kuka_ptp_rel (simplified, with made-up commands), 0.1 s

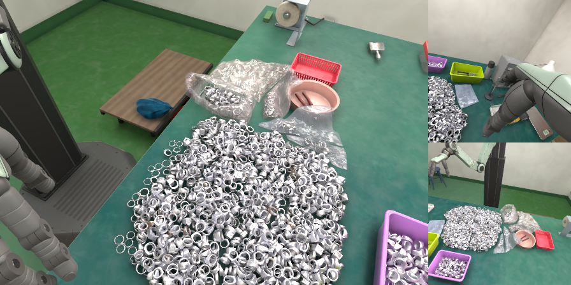R joints 40 20 113 15 -84 2, 603 -327 344, 30 7 -95, 81 -55 22, 115, tips 19 -13 148, 27 125 149, 5 126 150, -16 126 145. Torso joints 727. Camera 814 -374 649, -24 59 -77, 90 43 5

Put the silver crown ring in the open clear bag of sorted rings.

PTP_REL {A1 0.00, A2 -0.19, A3 -0.18, A4 0.01, A5 0.35, A6 -0.09}
